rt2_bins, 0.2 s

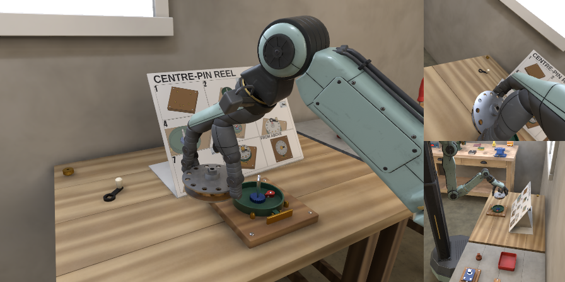R 483 11 118, 2 -1 -100, 99 -15 2, 102, tips 19 -4 149, 30 118 151, 8 117 150, -13 52 67. Base. Camera 198 364 365, 58 -72 -37, -77 -63 1

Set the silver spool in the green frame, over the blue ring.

0 119 103 132 127 127 146 61 128 128 128 128 128 128 128 128 128 128 128 128 128 128 128
